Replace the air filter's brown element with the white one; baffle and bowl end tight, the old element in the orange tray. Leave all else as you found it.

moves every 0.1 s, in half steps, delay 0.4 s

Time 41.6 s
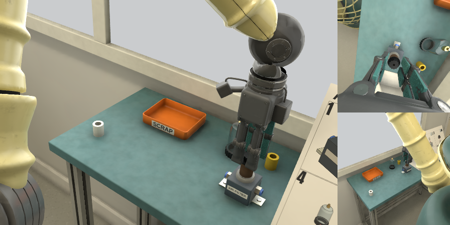C532 R547608388500600500568500574034e451478396

R499500498498610499500
R500502500498610499500
R500502500500610500500e493572554
R501500498500608500500
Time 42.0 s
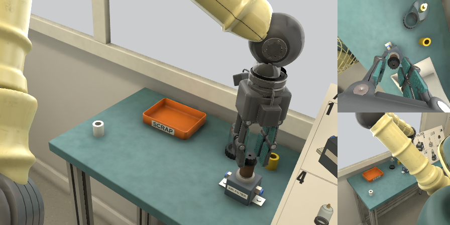C532 R547608389500600501600500500034e444493414

R500500500500608500500e495570546
R498500499500610500500
R500500500500600500466e498562535
R500500500
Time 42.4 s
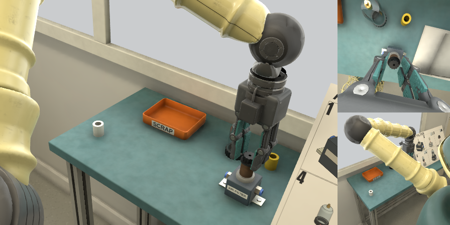C532 R547608389500600500567500426034e441509428

R498500499500494500500
R498500499500442500500
R498500499500406500500e503442468
R498500499501392502500
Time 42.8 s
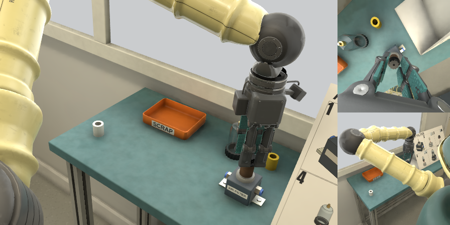C532 R547608389500600500499500400021e440523437

R498500499499388502500e509430455
R498498499502388501500e508432450
R498498499501390502500
R498498499501390502500
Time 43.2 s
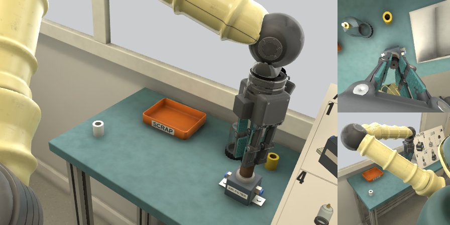C532 R547608389500600500546500411020e440518433

R498498499501390502500e522424433
R498498499501390502500
R498498499501390502500e529426423
R498498499501390502500
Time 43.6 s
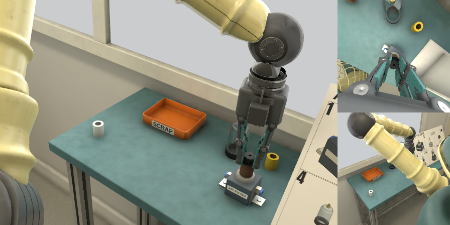C532 R547608389500600499597499474020e441503423

R498498499501388502500
R498498499501390502500e544434407
R499498498501390502500
R498496499501390502500
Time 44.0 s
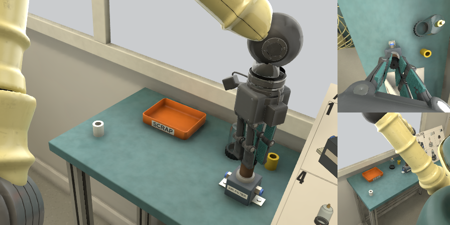C532 R547608389501600499584500554020e446487408

R498496499501400502514
hold
R498496499501504502500
R499500502499558502500e473526557
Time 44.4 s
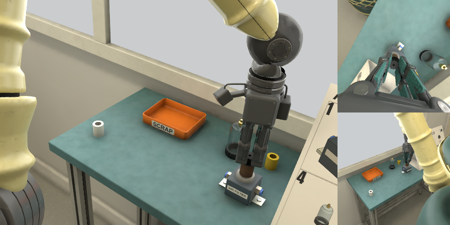C532 R547608389501600500516500599020e454473389

R500500500500594500500
R499500502500608500500
R498500499500610500500
R501502498500610500500e461568597
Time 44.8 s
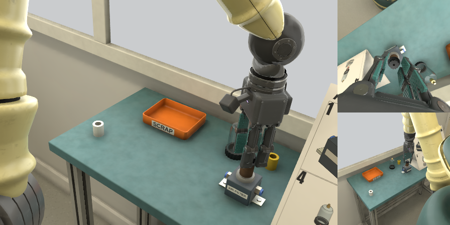C532 R547608388500600500493500600034e460467378

R500502500500610500500
R499500502498608499500
R498500499498608499500
R498500499500610500500e479574571
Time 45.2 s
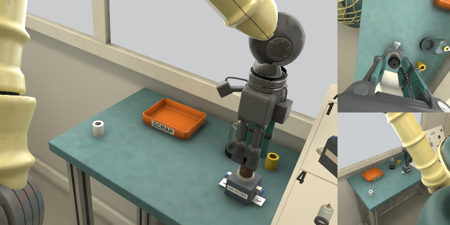C532 R547608388500600500567500574034e451478397

R500500500500610500500
R502502499500610500500e488574561
R501502498500610500500
R498500499500608500500e492570548
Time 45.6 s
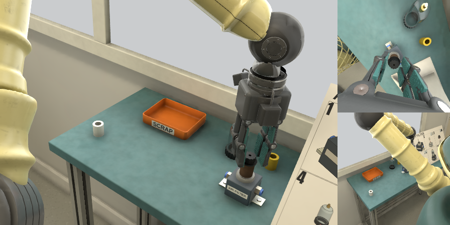C532 R547608389500600500600500500034e444494415

R498500499498608499500
R500500500498610499500e496568541
R500500500500602500500
R500500500500562500500e500538521
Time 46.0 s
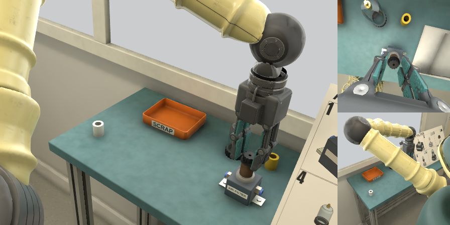C532 R547608389500600500567500425034e441510428

R498500499500522500500
hold
hold
R500500500500488500466
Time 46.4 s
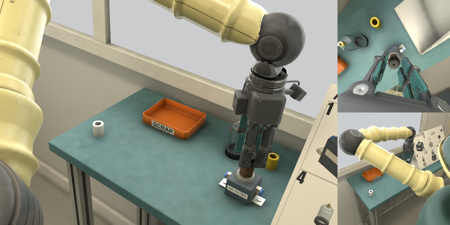C532 R547608389500600500497500400034e440524437

R500500500500470500500
R501500498500438500500e502464480
R498500499500406500500e503446470
R498500499502392501500
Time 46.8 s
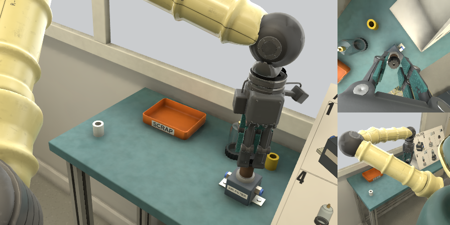C532 R547608389500600500494500400033e440526438

R498498499502390501500e507430454
R498498499499390502500
R498498499499390502500e511430447
R498498499501390502500
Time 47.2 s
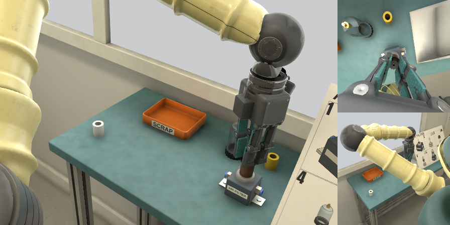C532 R547608389500600500546500411020e440519434

R498498499501390502500e521424435
R499498498501390502500
R498498499501390502500e528426425
R499498498501390502500
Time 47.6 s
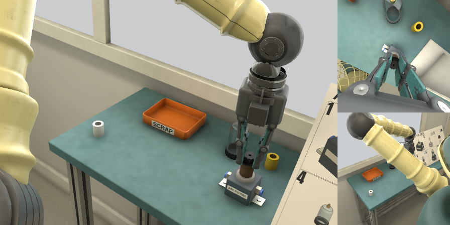C532 R547608389501600499597499474019e441504424

R498498499501390502500e535432414
R499498498501390502500
R499496498501392502500
R499496498501392502500
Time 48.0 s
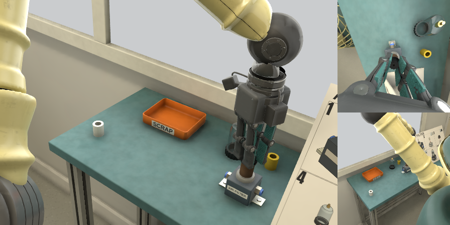C532 R547608389501600499584500555019e446488409

R498496499501400502514
Re524478455
R498496499499506502500
R498500501500558500500
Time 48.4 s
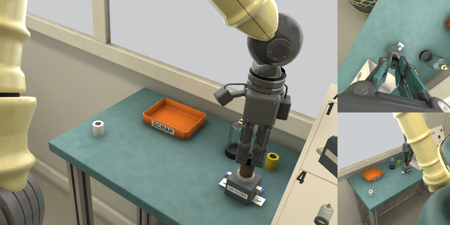C532 R547608389501600500516500599019e454474390

R500500500500594500500
R501500498500608500500
R499500502500610500500
R498502501500610500500e463568591
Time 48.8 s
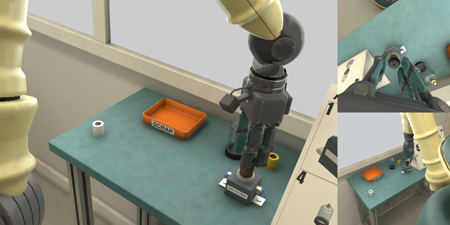C532 R547608388500600500493500600034e458469381

R500502500500608500500
R499500502500608500500e472574581
R498500499500608500500
R498502499498608499500
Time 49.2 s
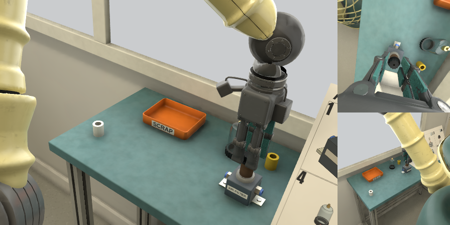C532 R547608388500600500568500574034e450479399

R501500498500610500500e486574563
R501500498500610500500
R500502500500610500500e493572552
R500500500498610499500
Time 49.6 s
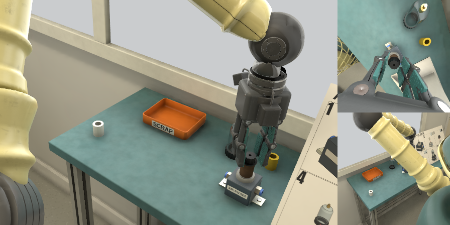C532 R547608389500600500600500500034e443495416

R500500500498608499500e495570544
R500500500500608500500e498570541
R498500499500600500466
hold
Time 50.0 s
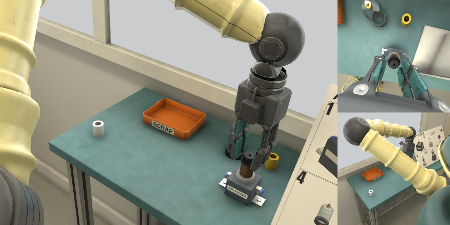C532 R547608389500600500567500426034e440511429

R499500498500494500500
R498500499502442501500e503466482
R498500499500406500500
R498500499500390500500e503434461
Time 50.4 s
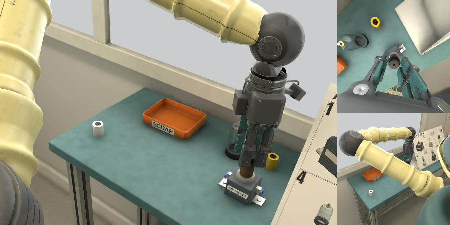C532 R547608389500600500498500400024e439525438

R498500499501388502500
R498498499501390502500e510428451
R498498499501390502500
R498498499501388502500e515426442
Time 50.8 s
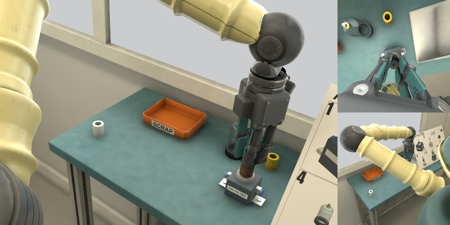C532 R547608389500600500546500411019e440520435

R498498499501388502500
R499498498501390502500
R499498498501390502500e528424427
R499498498501390502500
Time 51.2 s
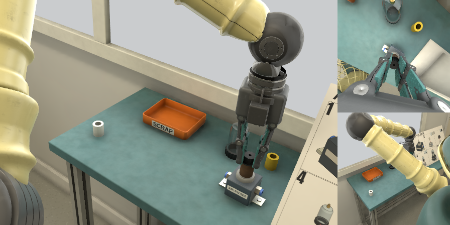C532 R547608389501600500597499474019e441505425

R498498499501390502500
R499498498501390502500e537432409
R499496498499388502500
R499496498499388502500
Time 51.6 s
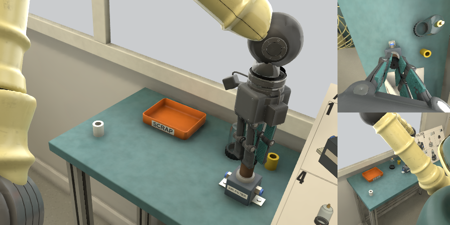C532 R547608389501600500584500554019e445489410

R499496498501400502515
hold
R498496499501504502500
R497500503500558500500e472528559
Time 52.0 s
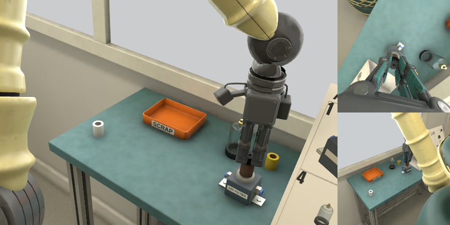C532 R547608389501600499516500599019e453475392

R499502502498594499500
R500500500498608499500
R500500500500608500500
R500500500500608500500e466568588
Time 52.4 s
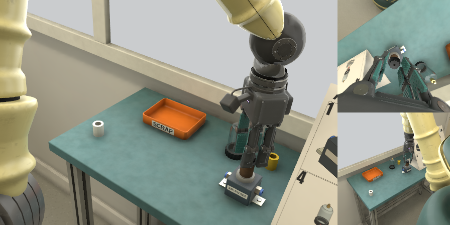C532 R547607388500600500493500600034e458469380

R500502500500610500500
R498502501500610500500
R498500499500608500500e474574574
R500500500498608499500
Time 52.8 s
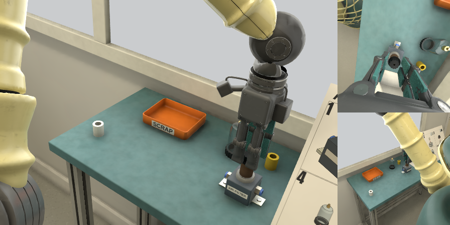C532 R547607388500600500567500574034e449480400

R500502500498610499500
R501502498500610500500e490570555
R501500498500610500500
R500500500500608500500e492570548
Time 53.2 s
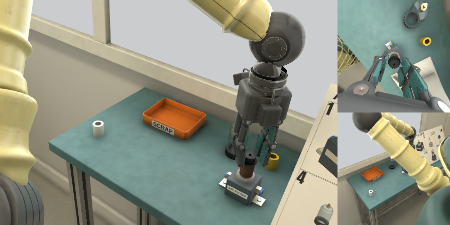C532 R547607388500600500600500500034e443496417

R498500499498608499500
R498500499498610499500e497568539
R500500500500602500500
R500500500500562500500e501538519
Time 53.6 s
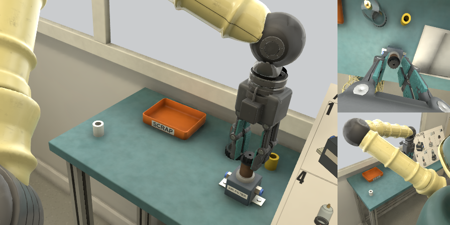C532 R547607389500600500567500425034e440512430

R498500499500522500500
R498500499
hold
hold
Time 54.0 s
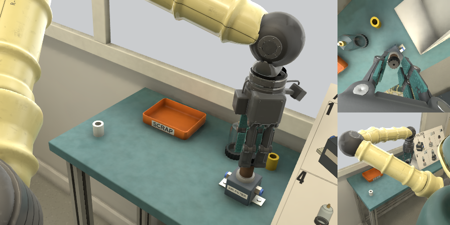C532 R547607389500600500497500400034e440526438

hold
R500500500500488500466
R500500500500470500500
R500500500500438500500e499464483
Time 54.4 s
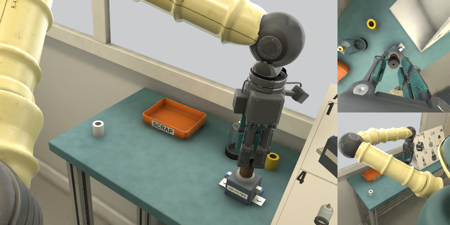C532 R547608389500600500493500400034e440528439

R498498499500408500500
R498498499500392500500e500436463
R499498498502390501500
R498498499501390502500e507430454
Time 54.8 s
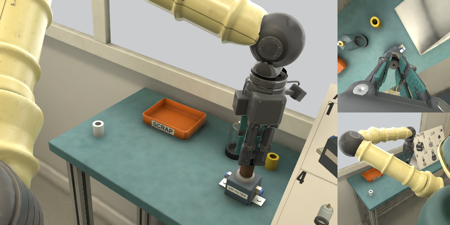C532 R547608389500600500509500400020e440526438

R499498498501390502500
R498498499501390502500e514426444
R499496498501390502500
R499496498501390502500e519426435
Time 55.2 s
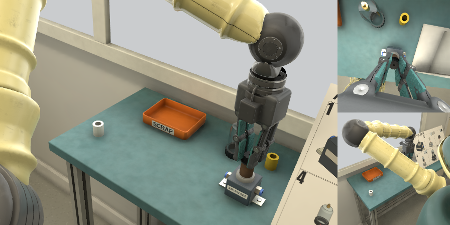C532 R547608389500600500578499437019e440513430

R499496498501392502500
R499496498501392502500
R499496498501390502500e532428418
R499496498499390502500
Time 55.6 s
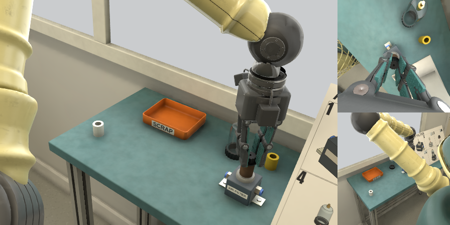C532 R547608389501600500599499516019e442498419

R499496498499390502500
R499496498501390502500
R499496498501400502515
Re522476454
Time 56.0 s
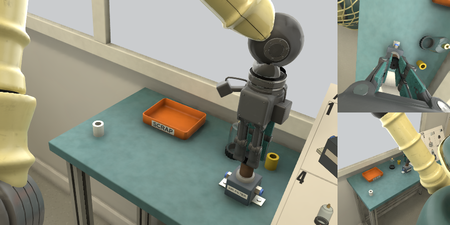C532 R547608389501600500554500584019e448482403

R498496499501506502500
R498498501500558500500
R498500499500594500500
R498500499500608500500
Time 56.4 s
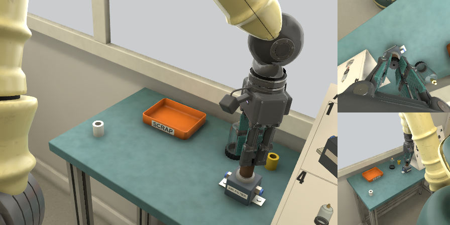C532 R547608388500600500483500598029e457470383

R500500500500610500500e461566597
R500500500500610500500
R499502502498610499500
R500502500498608499500e473574578
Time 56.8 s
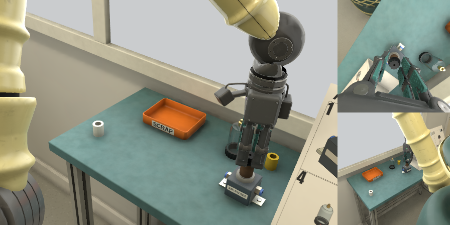C532 R547607388500600500532500595034e453474391

R500500500500608500500
R500500500500608500500e483574564
R498500499500610500500
R500502500500610500500e490574555
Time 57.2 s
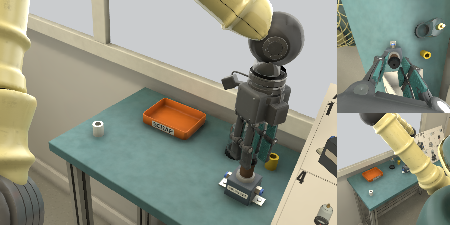C532 R547607388500600500592500540034e445489411

R501500498500610500500
R501500498500610500500e495570546
R498500499498610499500
R498502501498608499500e500568537
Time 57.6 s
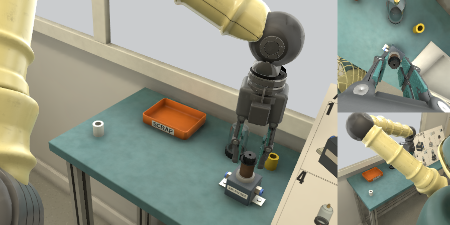C532 R547607389500600500591500459034e441505425

R500500500500600500466
R501500498500552500500
R500500500500494500500e500500500
R498500499500442500500e500472485
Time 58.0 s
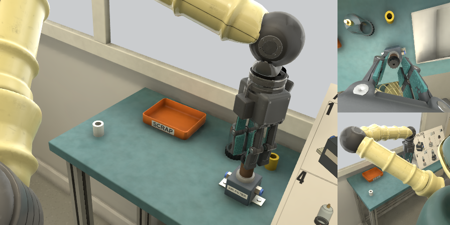C532 R547607389500600500531500405034e439521435

R498500499500406500500
R499500498502390501500e500432463
R499500498501388502500
R499498498499388502500e507428454
